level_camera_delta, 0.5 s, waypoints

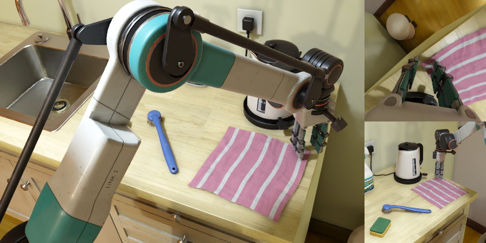R 252 774 695, 0 100 0, -97 0 -25, 42. Camera 1722, -8 68 73, 99 11 0

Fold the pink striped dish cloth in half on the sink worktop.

R500519500
